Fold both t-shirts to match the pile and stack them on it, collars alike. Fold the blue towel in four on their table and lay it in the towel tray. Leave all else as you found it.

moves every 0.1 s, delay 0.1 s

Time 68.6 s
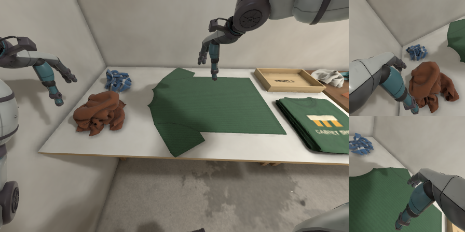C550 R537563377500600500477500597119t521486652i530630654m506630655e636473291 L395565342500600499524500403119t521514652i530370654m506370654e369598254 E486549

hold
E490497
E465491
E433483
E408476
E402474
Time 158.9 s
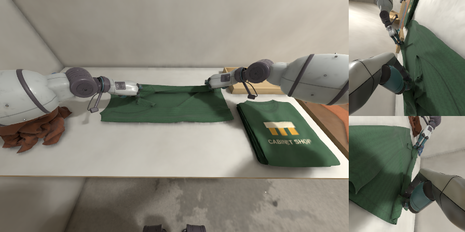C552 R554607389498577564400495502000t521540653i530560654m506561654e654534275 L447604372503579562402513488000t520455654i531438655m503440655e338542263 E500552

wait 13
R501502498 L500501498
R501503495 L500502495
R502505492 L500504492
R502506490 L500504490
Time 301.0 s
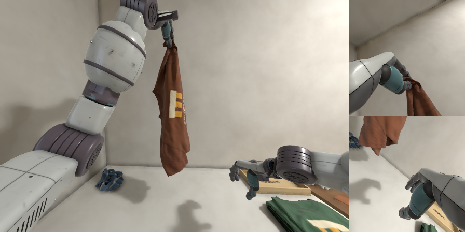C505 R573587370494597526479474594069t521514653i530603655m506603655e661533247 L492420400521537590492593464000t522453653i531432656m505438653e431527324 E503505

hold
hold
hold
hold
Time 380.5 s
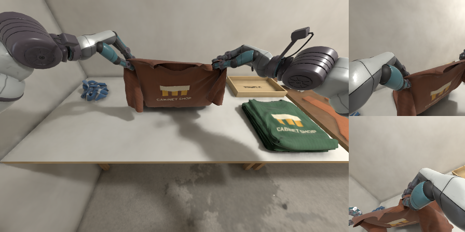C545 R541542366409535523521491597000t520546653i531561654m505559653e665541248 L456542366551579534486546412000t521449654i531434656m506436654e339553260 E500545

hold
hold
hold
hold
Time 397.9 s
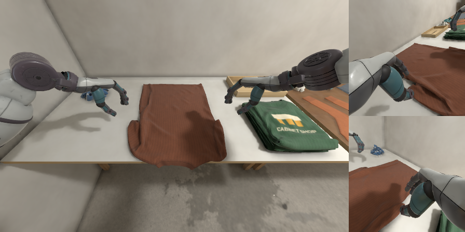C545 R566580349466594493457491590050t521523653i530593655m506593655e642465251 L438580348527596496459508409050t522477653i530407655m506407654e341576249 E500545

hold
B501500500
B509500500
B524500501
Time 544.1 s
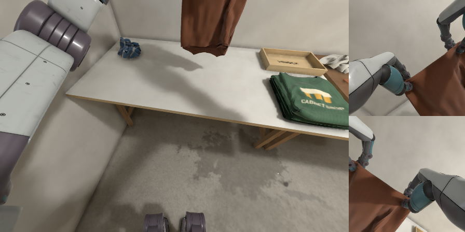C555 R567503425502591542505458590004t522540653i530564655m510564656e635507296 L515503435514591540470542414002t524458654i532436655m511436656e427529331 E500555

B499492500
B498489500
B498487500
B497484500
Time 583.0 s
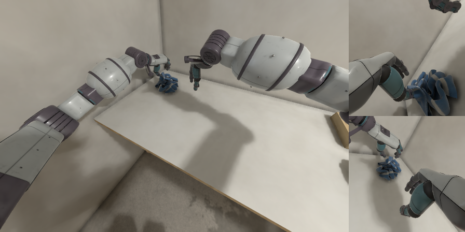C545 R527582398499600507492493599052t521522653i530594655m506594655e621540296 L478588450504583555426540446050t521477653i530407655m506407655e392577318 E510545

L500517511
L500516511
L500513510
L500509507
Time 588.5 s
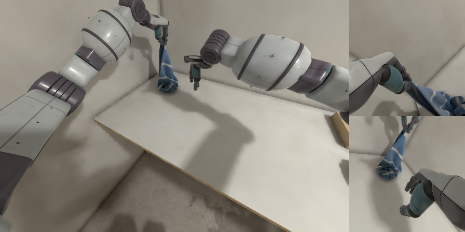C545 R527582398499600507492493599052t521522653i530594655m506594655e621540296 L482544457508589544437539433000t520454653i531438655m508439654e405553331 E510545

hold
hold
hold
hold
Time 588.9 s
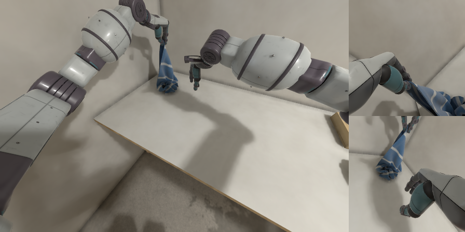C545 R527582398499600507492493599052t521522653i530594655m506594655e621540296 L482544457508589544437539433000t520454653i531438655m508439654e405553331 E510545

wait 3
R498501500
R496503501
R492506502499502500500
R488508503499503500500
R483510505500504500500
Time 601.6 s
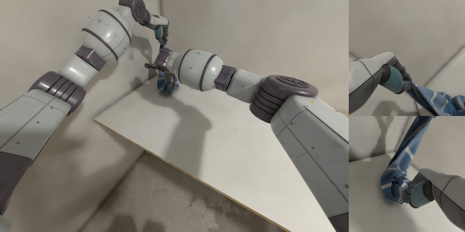C545 R494602420501600505531495595000t519555651i531564655m506561651e574548317 L482544457508589544437539433000t520454653i531438655m508439654e405553331 E510545

hold
hold
hold
hold
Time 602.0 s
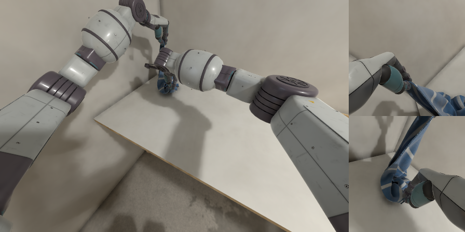C545 R494602420501600505531495595000t519555651i531564655m506561651e574548317 L482544457508589544437539433000t520454653i531438655m508439654e405553331 E510545

hold
R501499499
R502498498 L500500499
R504496497 L500499498499499500500
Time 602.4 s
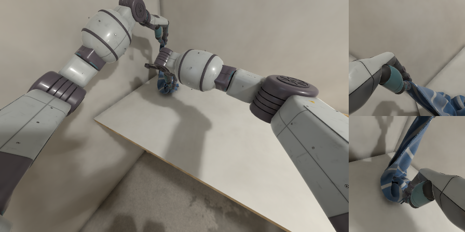C545 R494602420501600505531495595000t519555651i531564655m506561651e574548317 L482544457508589544437539433000t520454653i531438655m508439654e405553331 E510545

R505495495 L501499497
R507492493 L501498496499500500500
R510490492 L501498495499500499500
R513488490500500499500 L501497494498499499500
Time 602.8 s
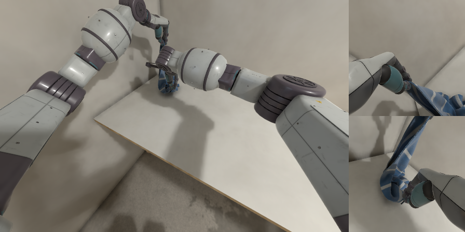C545 R497598417501600506531494595000t519555651i531564655m506561651e579546316 L482544455508590543438538432000t520454653i531438655m508439654e404553330 E510545

R514487489e519491495 L503497492
R517484487501499500500e522489495 L503497491498500500500
R519482485 L503497490497500500500
R521481484500500500500 L504496489497499499500
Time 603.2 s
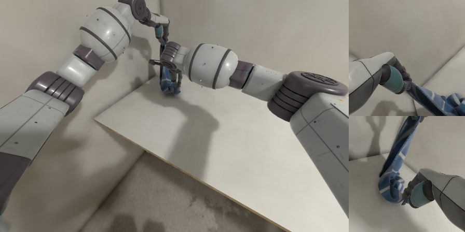C545 R504592412502600507531493595000t519555651i531564655m506561651e588543313 L483543452508591540439537430000t520454653i531438655m508439654e403553330 E510545

R522481483500500499500 L505495487497499499500
R523480483 L504496487496499500500
R523480483501500500500e527489489 L504496487496499500500
R524480483t506529486 L505496487497499499500
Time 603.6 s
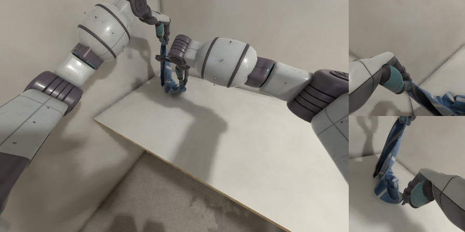C545 R513584405502600508531491595000t519555651i531564655m506562651e599540309 L485541446509593536440534428000t520454653i531438655m508439654e403552330 E510545

R524481482500501499500 L506496487497499499500
R524482482500501499500 L506495486497500499500
R524482483500501499500 L507495486497500499500
R525482483500502500500e524490486 L507496485496499499500
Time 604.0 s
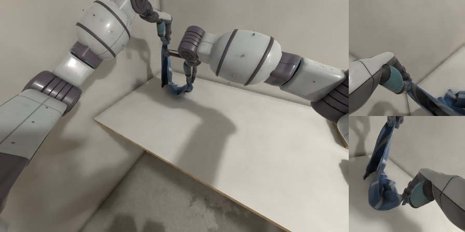C545 R523577398503599510532490594000t519555651i531564655m506562651e610537303 L487539441510594533441532426000t520454653i531438655m508439654e402552330 E510545

R525481483e524488485 L508496485496499499500
R525482483500501499500 L508495485497500499500
R525483483500501499500 L508495485497500499500
R525484483 L508496485497499499500
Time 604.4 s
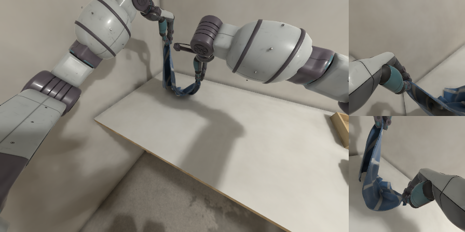C545 R533569391504599511533489594000t519555651i531564655m506562651e619533297 L491538434511595529442530424000t520454653i531438655m508439654e402552330 E510545

R526483483500502500500 L509496484497499499500
R526483482501502500500e522491482 L510496484496500499500
R525483482e522490481 L510495484496500499500e499496500
R526484483500501499500e521492481 L509495484497499499500
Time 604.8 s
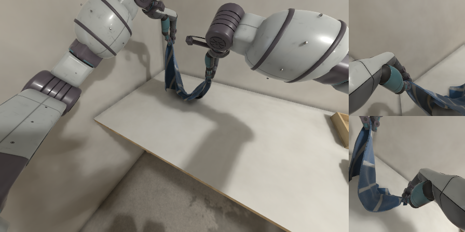C545 R544562383504599512535487593000t519555651i531564655m506562651e629530289 L495536427512596524443527422000t520454653i531438655m508439654e402551330 E510545

R526484483500501499500e521493480 L509495484497499499500
R526485483500501499500e521493479 L510497485496500499500
R526484483500502500500e520494479 L510497486497500499500
R527485483500502500500e518493479 L510497485498499500500
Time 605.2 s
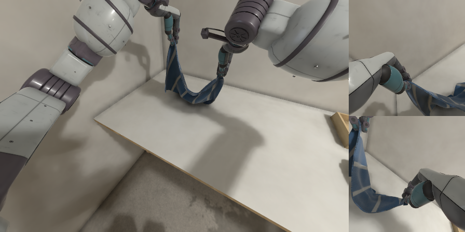C545 R555555376505599513537486592000t519556651i531564655m506562651e637527281 L499534421514597521444525421000t520454653i531438655m508439654e402550330 E510545

R526486482500502499500 L509498485498499500500
R526485482501502499500 L510497485498499500500
R526486482500502500500 L510499485498499501500
R527485483500503500500 L510498485498499501500
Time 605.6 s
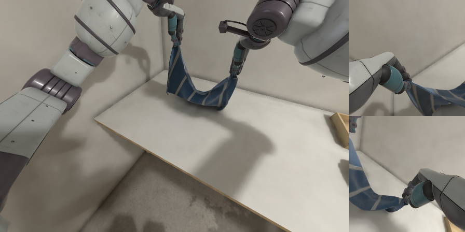C545 R566550369505599514539485591000t519556651i531564655m506562651e645526272 L503534415513597519445523419000t520454653i531438655m508439654e403550330 E510545

R528486483 L510497485499499501500
R527486483500502499500e516494476 L510498486499498501500
R527486482500503499500e516494475 L511498486499498501500
R527486482500503500500e514494475 L511498486
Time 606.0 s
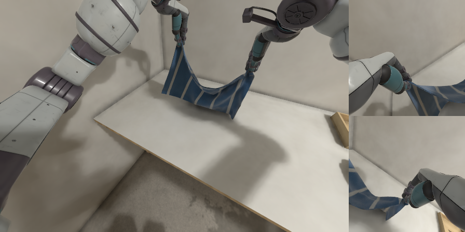C545 R577543362507599514542484589000t519556651i531564655m506562651e651523261 L507533409511598518447521418000t520454653i531438655m508439654e405549331 E510545

R527485483500502500500 L511496485499499500500
R527488482500502499500 L510499485498498501500
R527489483500503499500 L510501486
R526488484500503500500 L510498488499499501500
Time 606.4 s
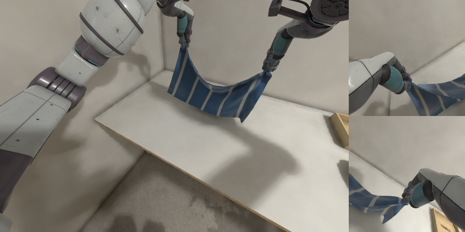C545 R588540355508599515545483588000t519556651i531564655m506562651e656524251 L511533403510598517449520417000t520454653i531438655m508439654e407550332 E510545

R525489485500502500500 L510499488499499501500
R522490486500502500500 L509499488
R520491488 L508499489499499500500
R517493489500502499500 L506500492
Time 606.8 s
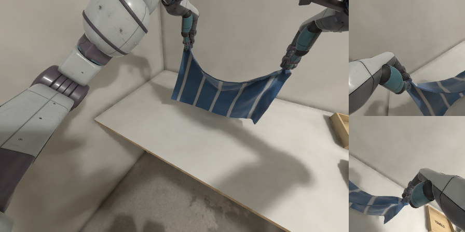C545 R598535349508599515548483586000t519556651i531564655m506562651e660524242 L515533398510598516449519416000t520454653i531438655m508439654e409549333 E510545

R514494491 L505500494499499501500
R511496493e504497487 L504500495499499501500e503498502
R508497495500501500500 L504499495
R506497496
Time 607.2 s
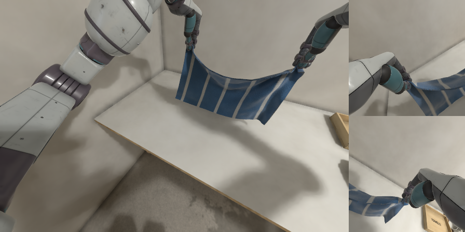C545 R603533346509599515549483585000t519556651i531564655m506562651e662522237 L517533396509599515450517415000t520454653i531438655m508439654e410548333 E510545

R503497498 L501499498
hold
R500500500
hold
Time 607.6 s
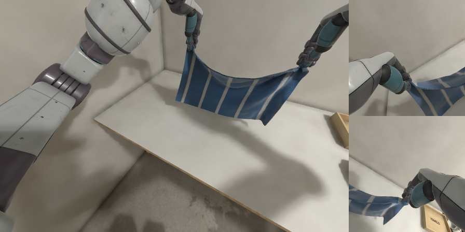C545 R604532345509599515549483585000t519556651i531564655m506562651e662522236 L517532395509598515450517415000t520454653i531438655m508439654e410548333 E510545

hold
hold
hold
hold
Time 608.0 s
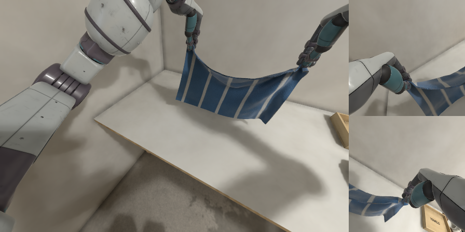C545 R604532345509599515549483585000t519556651i531564655m506562651e662522236 L517532395509599515450517415000t520454653i531438655m508439654e410548333 E510545

hold
hold
hold
hold
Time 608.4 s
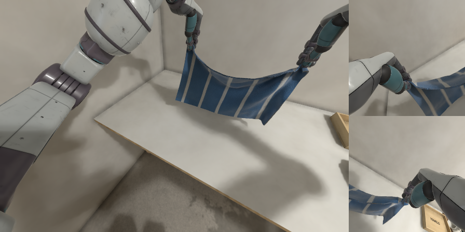C545 R604532345509599515549483585000t519556651i531564655m506562651e662522236 L517532395509599515450517415000t520454653i531438655m508439654e410548333 E510545

hold
hold
hold
hold
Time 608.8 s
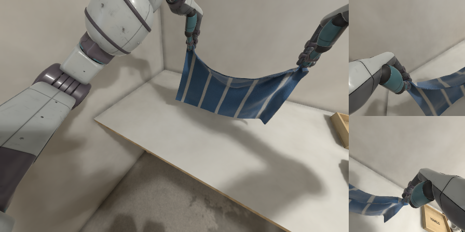C545 R604532345509599515549483585000t519556651i531564655m506562651e662522236 L517532395509599515450517415000t520454653i531438655m508439654e410548333 E510545

hold
hold
hold
hold
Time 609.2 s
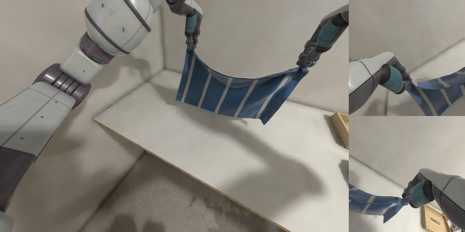C545 R604532345509599515549483585000t519556651i531564655m506562651e662522236 L517532395509599515450517415000t520454653i531438655m508439654e410548333 E510545

hold
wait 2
R503500501 L502500501
R506500502 L505500503
R511501504 L510500505
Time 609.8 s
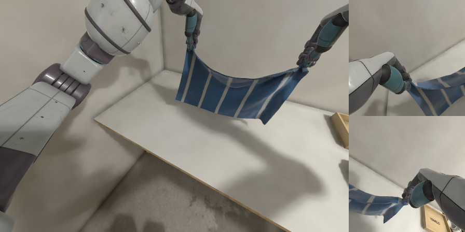C545 R604532345509599515549483585000t519556651i531564655m506562651e662523236 L518532395509599515450517415000t520454653i531438655m508439654e411548333 E510545

R516502507501500500500 L514501507
R521502509 L519502510501499500500
R525502510 L522502512
R527501511 L525501512501500499500
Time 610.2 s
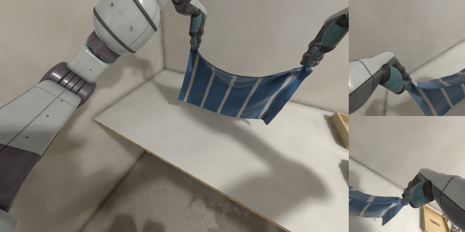C545 R611533348509598515549482585000t519556651i531564655m506562651e663524233 L524533399509598515451517415000t520454653i531438655m508439654e418547335 E510545

R528501511 L524501513
R527501512 L524502513
R527502512501500499500e503501492 L524502513
R527502512e503500492 L525502513
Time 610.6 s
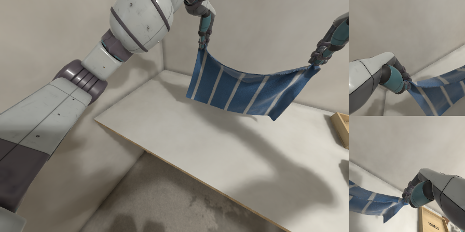C545 R623534353509598515549483585000t519556651i531564655m506562651e664525231 L534534404509598515451518415000t520454653i531438655m508439654e428546337 E510545

R528501511 L525501513
R528502511501500500500 L525502513502500499500
R528502511 L525502513
R527502511 L524502513e521493502
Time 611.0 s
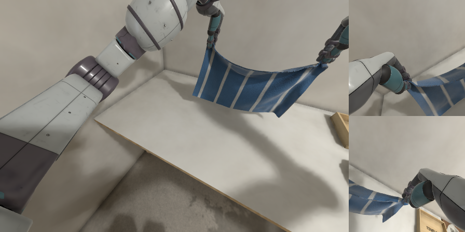C545 R634534358509598516549482585000t519556651i531564655m506562651e664526229 L544534410510598516451519415000t520454653i531438655m508439654e438544338 E510545

R527501512502500499500 L524501514
R527501512 L524501513
R528502511 L525502513
R527502511 L524502513
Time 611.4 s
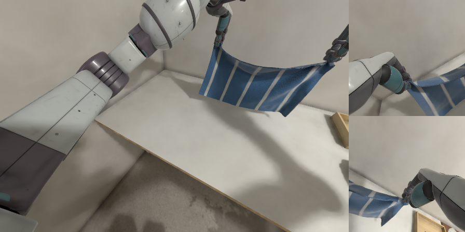C545 R646535363510598517549480585000t519556651i531564655m506562651e664527229 L554535415510598516451519415000t520454653i531438655m508439654e448541339 E510545

R526502511e500497501 L523502512502500500500
R522502510 L520501510
R518501507 L516501509
R512501505 L511500506
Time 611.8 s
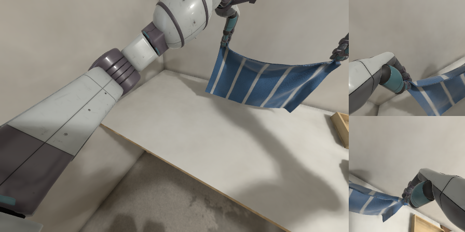C545 R655535367510598517549480585000t519556651i531564655m506562651e664526229 L562536420510598517451520415000t520454653i531438655m508439654e455539338 E510545

R508500503 L507500504
hold
R501499500501500499500
hold
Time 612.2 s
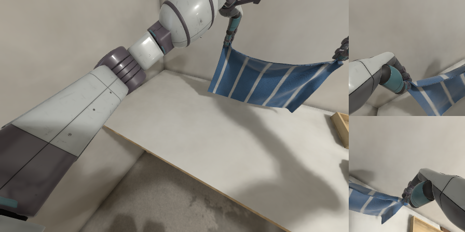C545 R659536368510598518549480585000t519556651i531564655m506562651e664526230 L566536422510598518451520415000t520454653i531438655m508439654e458538338 E510545

L500500500500500499500
hold
hold
R498500502 L497500501500499500500 B500500499
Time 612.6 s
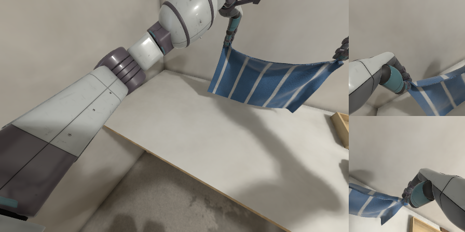C545 R659536368511598518549479585000t519556651i531564655m506562651e664527229 L566536422511598518451521415000t520454653i531438655m508439654e458538338 E510545

R495500504 L494500502 B500500497
R492500508500499500500 L490500503500499500500 B499500494
R490500511500498500500 L486500505500498500500 B499500492
R487500513500498500500 L483500506 B499500489
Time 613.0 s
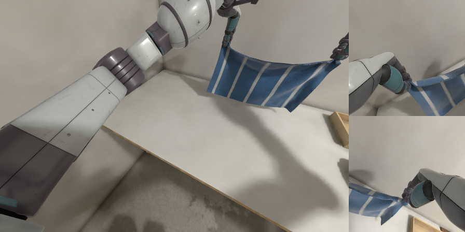C545 R656536371510598518548479585000t519556651i531564655m506562651e664527232 L563536423511598518452521415000t520454653i531438655m508439654e456539338 E510545

R483499516500498500500 L479500508500497500500e484500501 B498500487
R480500519500497500500 L475501510500496500500e481499501 B498500485
R477500521500496500500 L471499510500496500500 B498500483
R475499522500496500500 L468499510500496500500 B498500481
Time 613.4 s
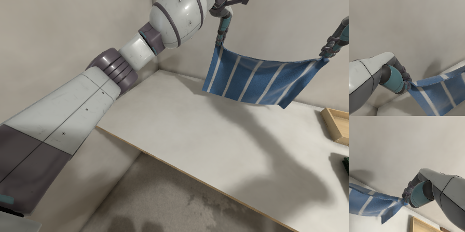C545 R650536376510598518545479587000t519556651i531564655m506562651e662526238 L555536426510598519455521413000t520454653i531438655m508439654e451539339 E510545

R473500525500496500500 L466500510499496501500 B497500479
R471500526501496500500e489496526 L464500511499496501500 B497500478
R468500526501495500500 L462499510500496500500 B497500476
R467499525501495500500 L460500510500495500500 B497500476
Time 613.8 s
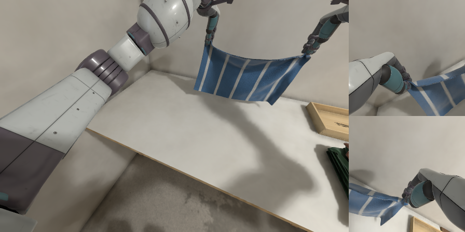C545 R639536387508598519540479589000t519556651i531564655m506562651e658526249 L542536430508598519460520411000t520454653i531438655m508439654e442540339 E510545

R465500526500495500500 L459500510500495500500 B497500475
R465500526500495500500e484496528 L459500510500495500500e473501498 B497500476
R465500526500495500500e484497527 L458501509500495500500 B497500475
R465499524501495500500e484498526 L458500508500495501500 B497501476
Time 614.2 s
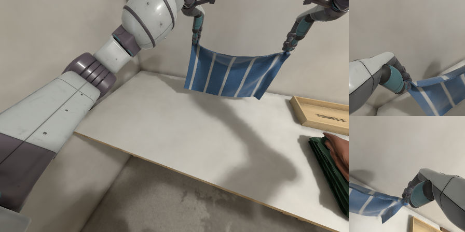C545 R624536399507598519533480592000t519556651i531564655m506562651e651524261 L522536434507598520467521408000t520454653i531438655m508439654e429542338 E510545

R465499523501495500500e483498526 L460499506500495500500 B497501476
R466499521500496500500e483496524 L462499506500495500500 B497500477
R468500520500496500500e484497521 L464500505499496500500 B498500478
R471500518501496500500 L467501504499496500500 B498500480
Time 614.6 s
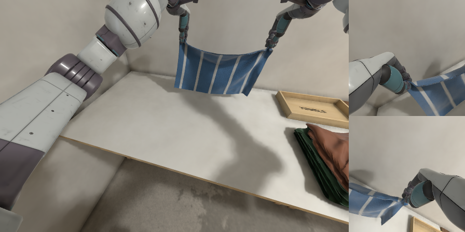C545 R609535408506598520527480594000t519556651i531564655m506562651e644523272 L506535437506598520474521406000t520454653i531438655m508439654e420542336 E510545

R473500517501496500500 L469499503500496500500 B498500482
R474500514500497500500 L471501503500496500500 B498500484
R477500512500497500500 L476499502500497500500 B498500485
R482499510 L479500502 B498500487
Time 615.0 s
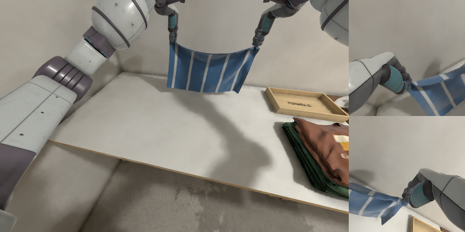C545 R598535415505598520522479595000t519556651i531564655m506562651e638523279 L494535438505598520479521405000t520454653i531438655m508439654e412543334 E510545

R486500508500498500500 L484500501500498501500 B499500490
R489500505 L488500500 B499500493
R493500504 L492500500500499500500 B499500495
R497500502
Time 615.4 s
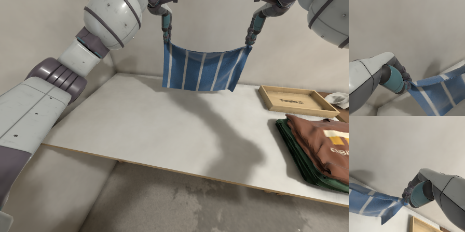C545 R593535418504598520520479596000t519556651i531564655m506562652e635523283 L488535439504598521480521404000t520454653i531438655m508439654e409544333 E510545

R499499500
hold
hold
hold
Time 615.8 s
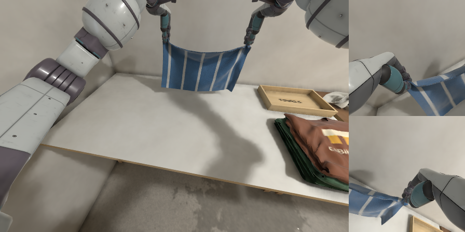C545 R592535418504598520520479596000t519556651i531564655m506562651e634523283 L487535439504598520481521404000t520454653i531438655m508439654e408544333 E510545

E491497
E473492
E458487
E459487
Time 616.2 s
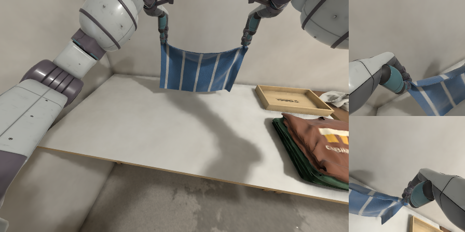C544 R582536422503598520514479597000t519556651i531564655m506562652e631523290 L476536437503598521486521403000t520454653i531438655m508439654e403544328 E507544

hold
hold
hold
hold
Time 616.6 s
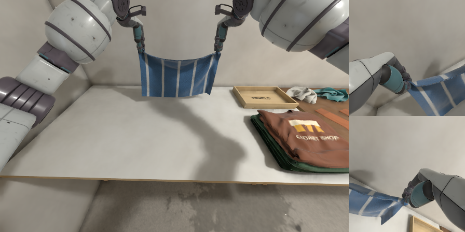C542 R558537430501598521503479598000t519556651i531564655m506562651e623524305 L451537432501598521497521402000t520454653i531438655m508439654e391545315 E500542

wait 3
R500501499 L500501499
R500502498 L499502497
R500504495 L499504495
R501505493501500500500 L499505493501500500500
